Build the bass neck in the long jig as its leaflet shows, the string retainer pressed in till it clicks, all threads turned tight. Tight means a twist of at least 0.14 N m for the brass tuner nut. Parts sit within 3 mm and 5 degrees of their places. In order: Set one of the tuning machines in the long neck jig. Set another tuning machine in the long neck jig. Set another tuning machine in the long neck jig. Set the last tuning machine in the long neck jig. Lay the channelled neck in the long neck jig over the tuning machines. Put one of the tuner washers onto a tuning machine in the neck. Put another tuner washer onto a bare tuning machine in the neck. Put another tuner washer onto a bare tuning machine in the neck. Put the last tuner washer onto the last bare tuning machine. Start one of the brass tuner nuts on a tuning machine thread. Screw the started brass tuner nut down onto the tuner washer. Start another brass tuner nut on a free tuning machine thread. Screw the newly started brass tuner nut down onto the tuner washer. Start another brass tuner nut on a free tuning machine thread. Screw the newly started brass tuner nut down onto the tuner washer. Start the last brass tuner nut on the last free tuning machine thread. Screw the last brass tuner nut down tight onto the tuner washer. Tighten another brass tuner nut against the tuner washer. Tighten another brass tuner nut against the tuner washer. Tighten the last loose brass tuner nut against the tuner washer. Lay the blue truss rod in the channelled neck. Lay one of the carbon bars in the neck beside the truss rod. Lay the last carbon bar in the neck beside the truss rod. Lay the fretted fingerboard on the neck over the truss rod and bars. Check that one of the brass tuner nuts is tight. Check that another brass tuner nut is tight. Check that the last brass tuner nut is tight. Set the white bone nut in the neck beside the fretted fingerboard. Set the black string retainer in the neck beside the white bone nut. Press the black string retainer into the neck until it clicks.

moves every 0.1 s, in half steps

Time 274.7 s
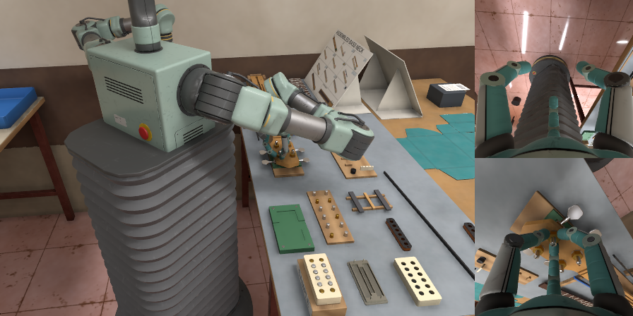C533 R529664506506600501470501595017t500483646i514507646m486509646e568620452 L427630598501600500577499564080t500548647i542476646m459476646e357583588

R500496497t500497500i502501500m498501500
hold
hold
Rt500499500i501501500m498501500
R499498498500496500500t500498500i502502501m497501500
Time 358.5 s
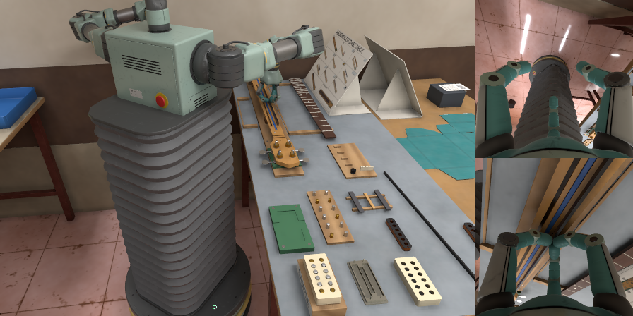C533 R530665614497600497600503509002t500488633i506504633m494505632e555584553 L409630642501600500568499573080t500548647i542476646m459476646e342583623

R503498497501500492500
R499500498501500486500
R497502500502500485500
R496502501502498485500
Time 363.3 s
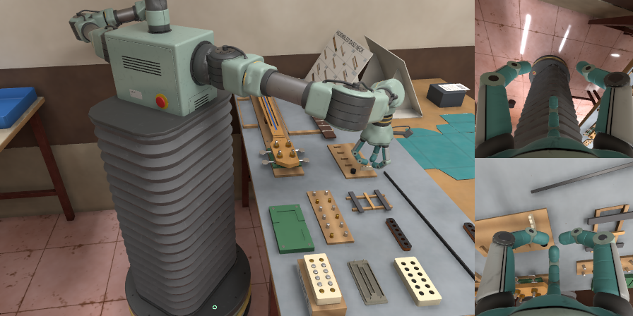C533 R600662482499600500439499421017t500483633i515509633m486508633e556587431 L409630642501600500568499573080t500548647i542476646m459476646e342583623

R574506357498572501500e478504474
R573506359497570503500e484506485
R573508359497570503500
R571510360497570503500
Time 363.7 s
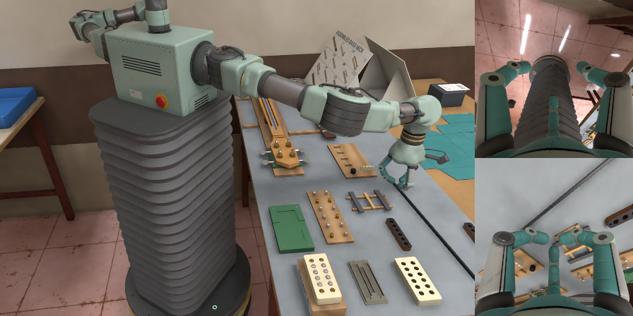C533 R611664460497600500414497449017t500483633i515509633m486508633e553588427 L409630642501600500568499573080t500548647i542476646m459476646e342583623

R566514370497564503500
R558516387496556501500
R540520422497538500500
R524520452497524497500
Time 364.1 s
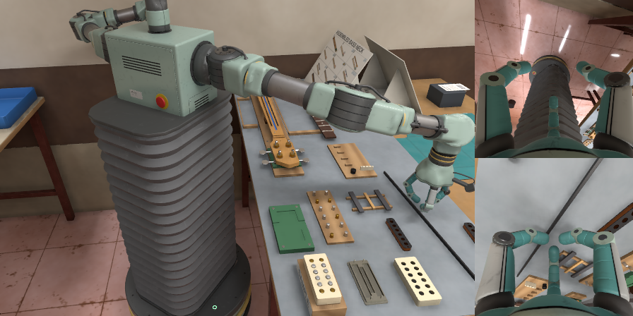C533 R622667440495600501402495481017t500483633i515509633m486508633e557588432 L409630642501600500568499573080t500548647i542476646m459476646e342583623

R510514478
R502506490499504498500
R499498498
hold
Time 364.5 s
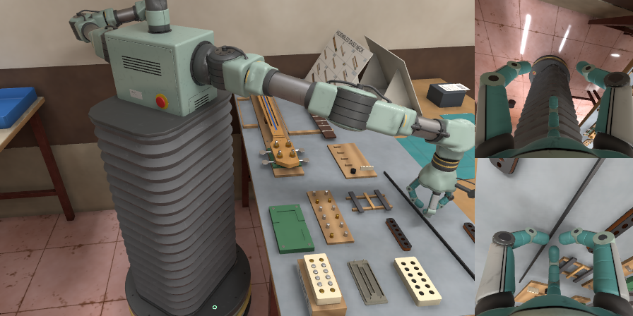C533 R623669438495600500401496486017t500483633i515509633m486508633e559589434 L409630642501600500568499573080t500548647i542476646m459476646e342583623

hold
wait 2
R494496502
hold
hold
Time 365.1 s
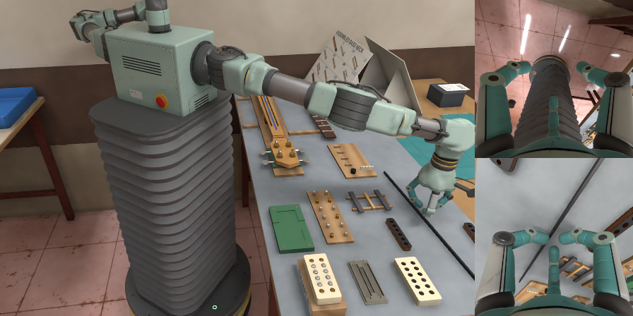C533 R623669438495600500401495486017t500483633i515509633m486508633e558589434 L409630642501600500568499573080t500548647i542476646m459476646e342583623

hold
hold
R494512500
R494526500
R493536498
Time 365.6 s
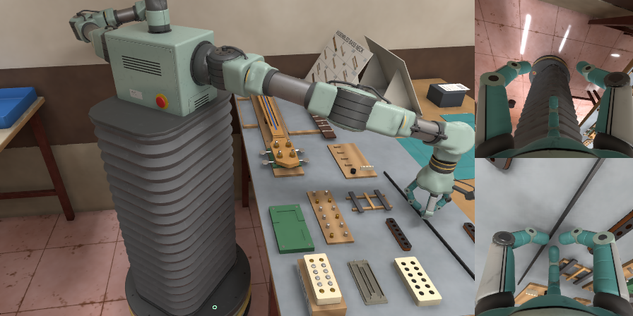C533 R622671438495600500401495486017t500483633i515509633m486508633e559589434 L409630642501600500568499573080t500548647i542476646m459476646e342583623

R494534500499500498500
R496522498
hold
R497498500500500500500
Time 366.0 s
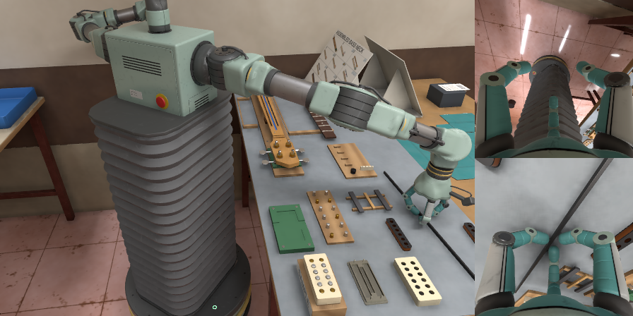C533 R622676438496600499401496486017t500483633i515509633m486508633e560590435 L409630642501600500568500573080t500548647i542476646m459476646e342583623

R497496500t500504500i496498500m504498500
Rt500505500i496497500m504497500
Rt500505500i496497500m505497500
Rt500504500i495497500m505497500
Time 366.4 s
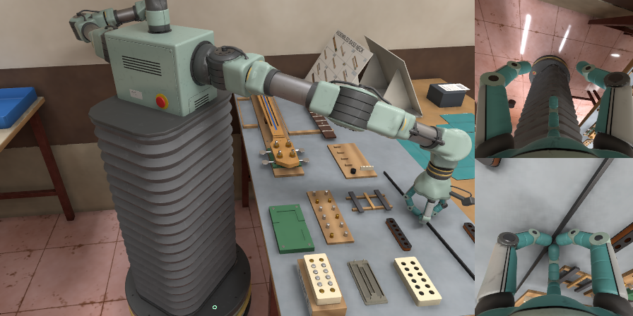C533 R622676438496600499401495486009t500488633i511506633m490506633e560590435 L409630642501600500568499573080t500548647i542476646m459476646e342583623

Rt500502500i495497500m505497500
Rt500499500i495497500m505497500
Ri495497499m504497499
Rt500504498i497498497m504497496
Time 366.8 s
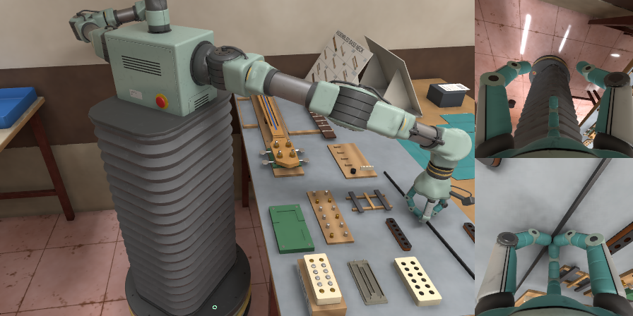C533 R622676438496600499401496486003t500487633i507504634m494504634e560590435 L409630642501600500568499573080t500548647i542476646m459476646e342583623

Rt500506497i496497495m505497495
hold
Ri496497496
Rt500505497i495497496
Rt500506497i494496496m506496495
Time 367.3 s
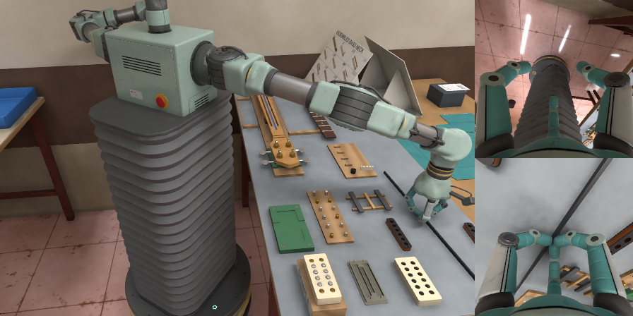C533 R622676438496600499401496486002t500488633i507505633m494505633e560590435 L409630642501600500568500573080t500548647i542476646m459476646e342583623

Ri494496495m506495494
Rt500507496i493495495m507495494
Ri493495494m508494493
Rt500508495i492494493
Rm509493492
R497496500
R497488500
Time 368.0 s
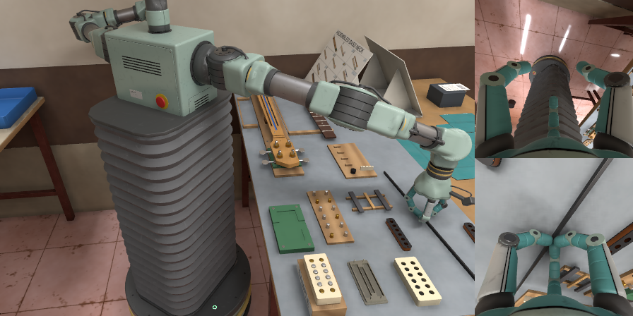C533 R622676438496600499401495486002t500489633i506505632m495505633e560590435 L409630642501600500568499573080t500548647i542476646m459476646e342583623

R494478502
R486464518
R473456539
R458454567e466496461
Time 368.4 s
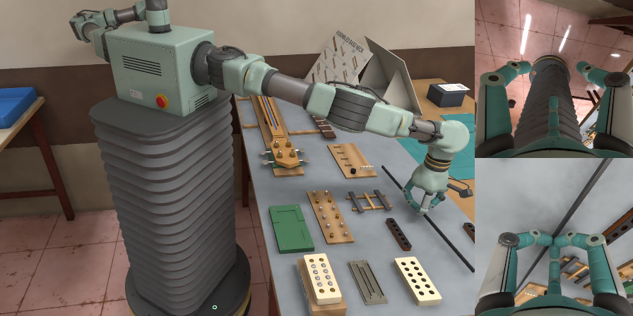C533 R620671442496600499401496486002t500489633i506505632m495505633e557589432 L409630642501600500568500573080t500548647i542476646m459476646e342583623

R445458589e470498465
R438466602500502497500e476500473
R435472608e487496485
R434478609e496498495
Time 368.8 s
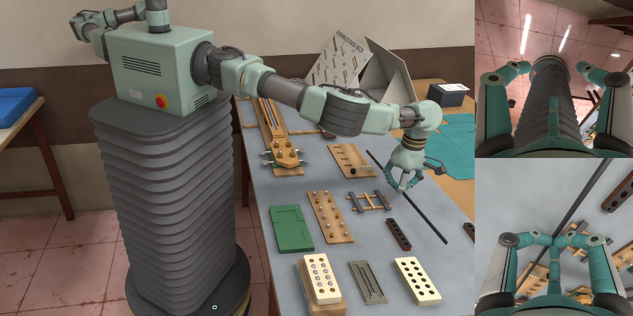C533 R610666459497600499401497486002t500489633i506505632m495505633e552588427 L409630642501600500568499573080t500548647i542476646m459476646e342583623

R434480609e503500503
R434482609500500500500
R434482609500500497500
R434484609
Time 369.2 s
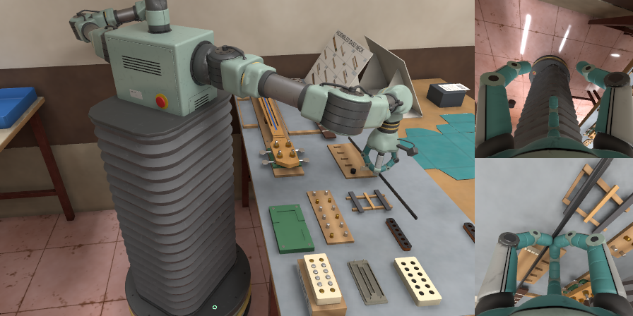C533 R599663478498600498401498486002t500489633i506505632m495505633e553588428 L409630642501600500568500573080t500548647i542476646m459476646e342583623

R434484609500502497500
R434486609
R434486609
R434488609
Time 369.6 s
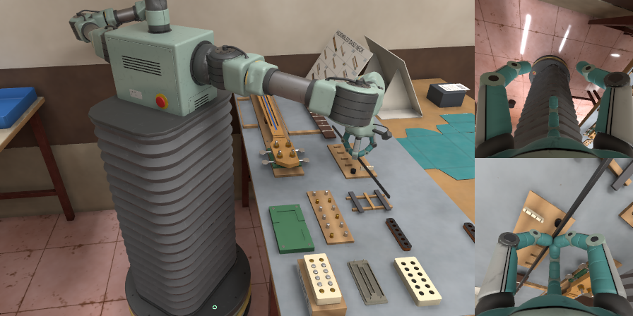C533 R589661495499600498401499487002t500489633i506505632m495505633e559587434 L409630642501600500568500573080t500548647i542476646m459476646e342583623

R432488608500500500500
R432490608
R432488608500502497500
R434490609
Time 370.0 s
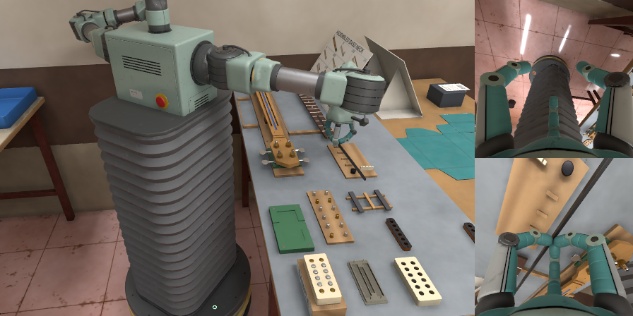C533 R577659516500600498401500488002t500489633i506505632m495505633e568585447 L409630642501600500568500573080t500548647i542476646m459476646e342583623

R434490609
R434490609
R434490609502500499500
R434490609500502497500e533478634 Le501500504
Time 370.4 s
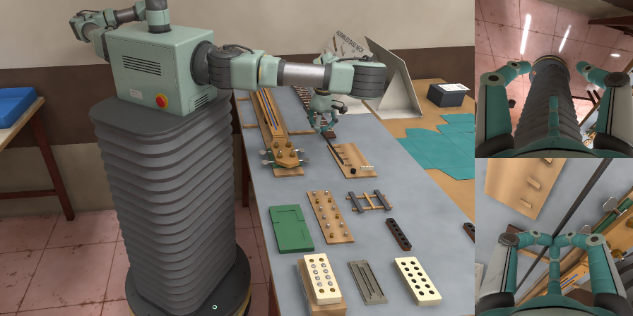C533 R566658535501600498401501488002t500489633i506505632m495505633e575584465 L409630642501600500568500573080t500548647i542476646m459476646e342583623

R434492609e525478638
R435492608e517478640
R435494608
R435494608
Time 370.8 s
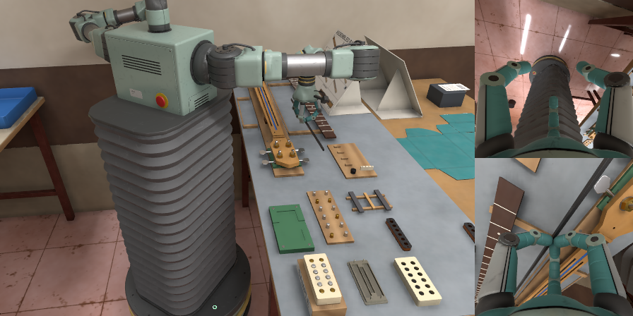C533 R557657552502600497401502489002t500489633i506505632m495505633e579581489 L409630642501600500568500573080t500548647i542476646m459476646e342583623

R434494609500500497500i492494493
R434494606
R432494608500502497500
R434494606
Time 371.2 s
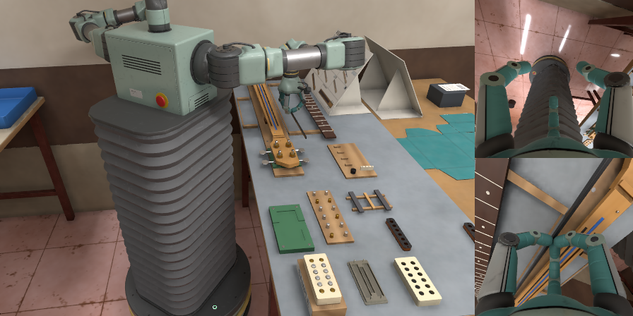C533 R544657573504600497401503490002t500489633i506505632m495505633e576582512 L409630642501600500568500573080t500548647i542476646m459476646e342583623

R435496608
R435496608502500499500
R435498608
R434498606500500497500e436502615
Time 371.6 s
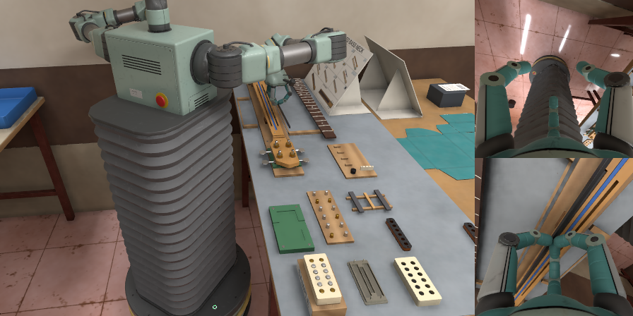C533 R533657592504600497401504490002t500489633i506505632m495505633e569583533 L409630642501600500568499573080t500548647i542476646m459476646e342583623

R437502607e429504613
R438504602500502497500e424504604
R444510594
R456516568
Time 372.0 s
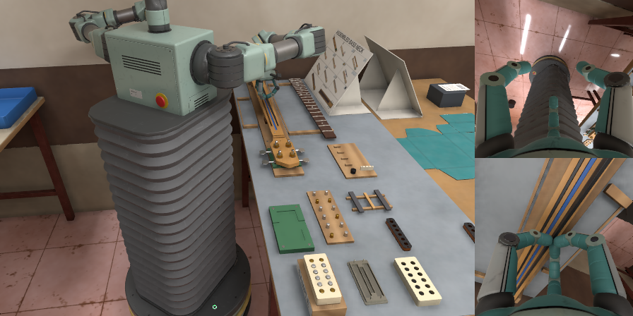C533 R523658610506600496401505491002t500489633i506505632m495505633e556583551 L409630642501600500568499573080t500548647i542476646m459476646e342583623

R475518541
R490514516
hold
hold
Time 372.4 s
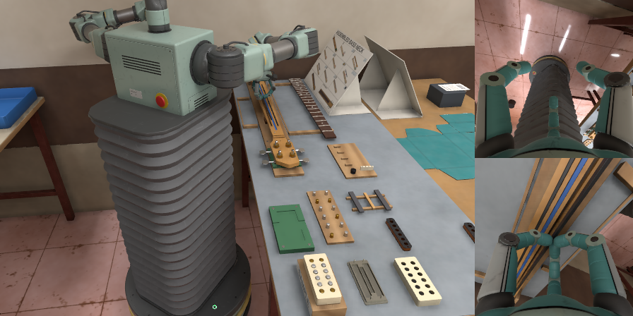C533 R521661614506600496401505491002t500489633i506505632m495505633e552586556 L409630642501600500568499573080t500548647i542476646m459476646e342583623

R500498497
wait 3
R502498496
R503498495
hold
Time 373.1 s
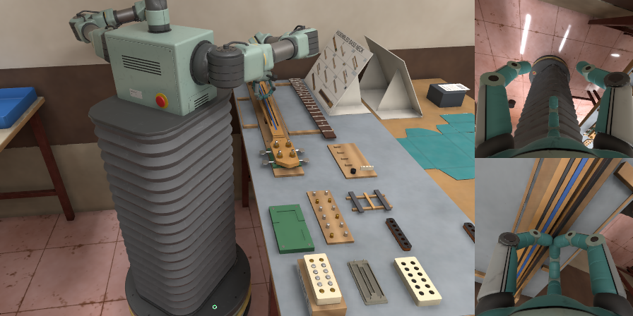C533 R521661614506600496401505491002t500489633i506505632m495505633e552586556 L409630642501600500568499573080t500548647i542476646m459476646e342583623

hold
hold
R503504495502500496500
R506510495503500492500
R506514495
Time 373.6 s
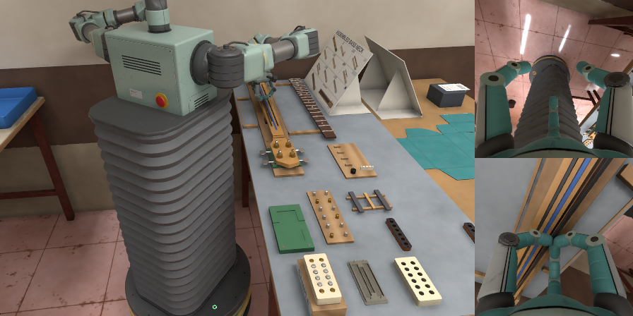C533 R521662613508600497401507491002t500489633i506505632m495505633e552586556 L409630642501600500568499573080t500548647i542476646m459476646e342583623

R503512497
R502510499
R502506499
R500502497
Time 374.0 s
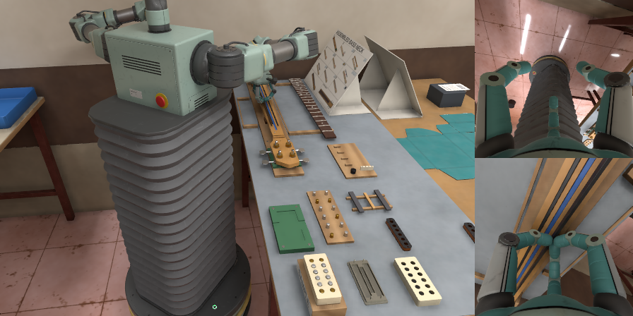C533 R522664613509600498401509491002t500489633i506505632m495505633e552587556 L409630642501600500568499573080t500548647i542476646m459476646e342583623

hold
R496498495498500504500
R497500497499500508500
R500502497499500514500
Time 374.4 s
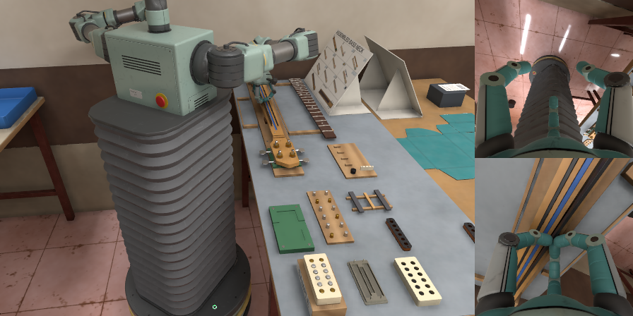C533 R521664613507600497401507491002t500489633i506505632m495505633e552588556 L409630642501600500568499573080t500548647i542476646m459476646e342583623

R504502499500500516500
R506502500499500514500
R504502502499500514500
R501502502
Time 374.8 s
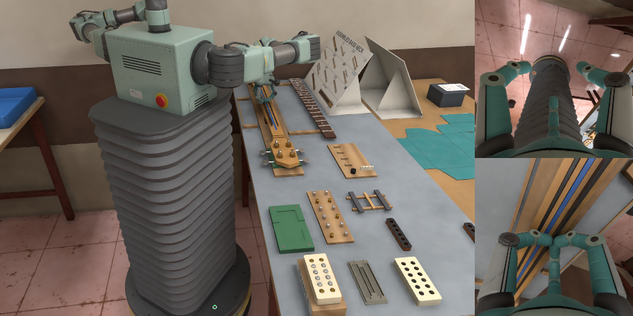C533 R522665614498600497400497491002t500489633i506505632m495505633e553590554 L409630642501600500568499573080t500548647i542476646m459476646e342583623

R502504499502500506500
hold
hold
hold
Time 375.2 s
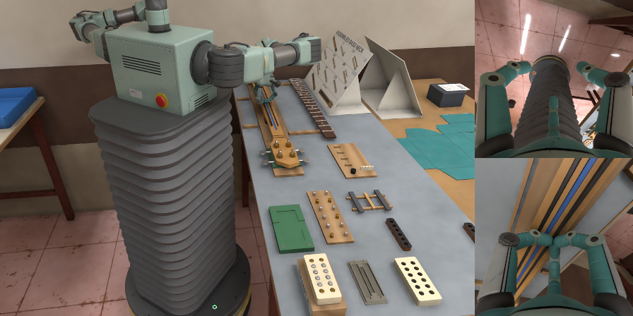C533 R522666614496600498400496491002t500489633i506505632m495505633e554591553 L409630642501600500568499573080t500548647i542476646m459476646e342583623

Rt500506496i494495495m507495494
Rt500502499i498498499m502498499
Rt500499500i501500500m499500500
Rt500498500i502501500m498501500
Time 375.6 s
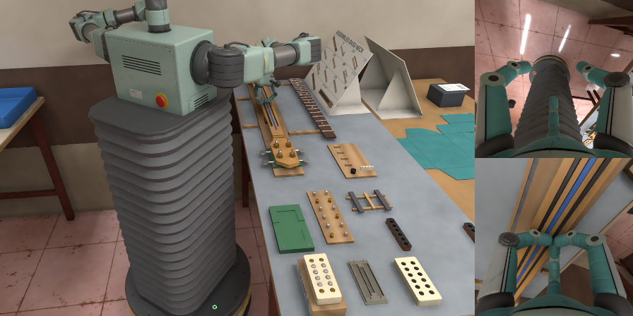C533 R522666614496600498400496491003t500488633i507505633m493505633e554591553 L409630642501600500568499573080t500548647i542476646m459476646e342583623

R500498497t500496500i503502499m497502499
Rt500495500i506503500m493504500
Rt500497500m494503500
hold
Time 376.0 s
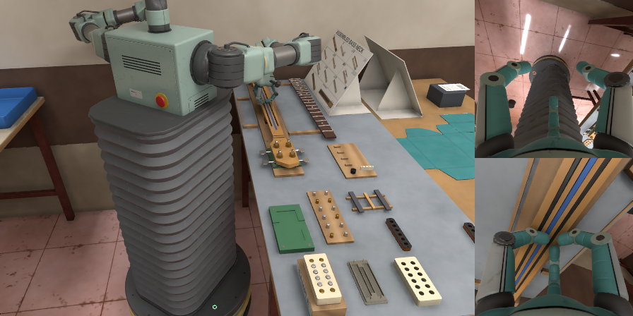C533 R522666614496600498400496491014t500484633i512508633m488508633e554591553 L409630642501600500568499573080t500548647i542476646m459476646e342583623

Rm498500500
hold
hold
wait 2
R500484497 L510500505t500503499i503498500m497499500
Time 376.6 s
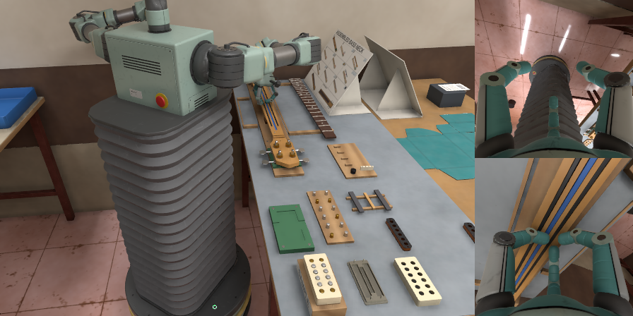C533 R522666614496600498400496491016t500483633i514508633m486508633e554591553 L409630642501600500568499573080t500548647i542476646m459476646e342583623

R503470492 L522506516
R516452473500502500500 L544520538500498500500t500503500
R533440447500504500500 L564532558
R551432415502506499500 L584546578503496500500
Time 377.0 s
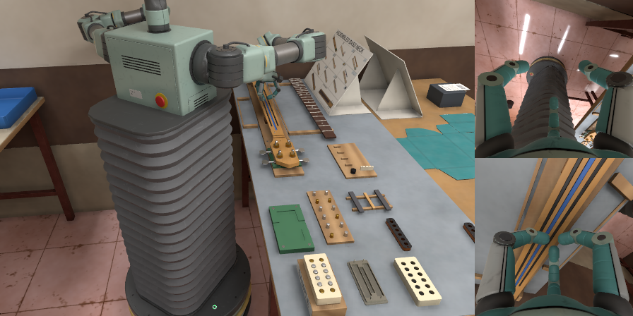C533 R525658609497600498400497492016t500483633i514508633m486508633e557587550 L417634649501600499567500574086t500552647i544474646m456475646e348585627

R566428394502506499500 L597554585
R574430376500506497500 L594560582504496499500
R578430370499506498500 L582558572
R576434369499506498500 L555550550
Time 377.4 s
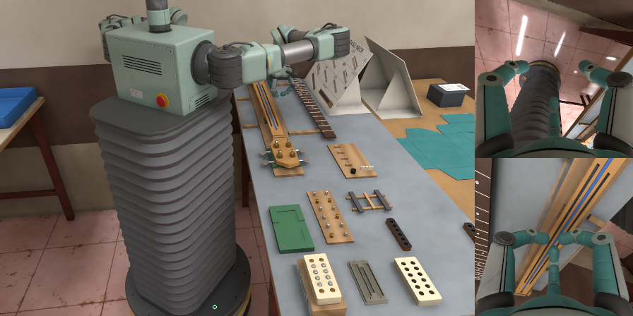C533 R537647589498600499400498496016t500483633i514508633m486508633e570579531 L432645663501600500566499575087t500552647i544474646m456475646e365590635

R578436370499506498500 L533538532503498500500
R578440367500506497500 L513522512
R579442369500506497500
R578444367500506497500
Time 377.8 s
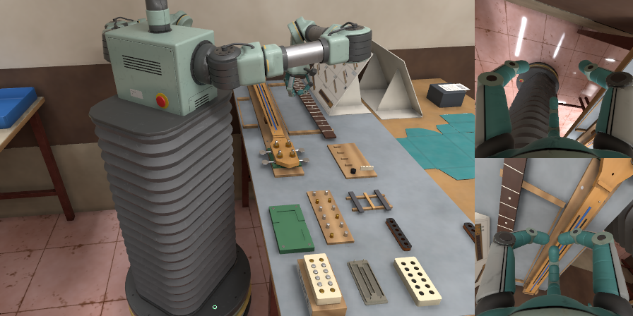C533 R551637567499600500400499500016t500483633i514508633m486508633e577573505 L435649666501600501565499576087t500552647i544474646m456475646e370593637

R579448369499506498500
R573456377499506498500
R565466392499506498500
R546480419
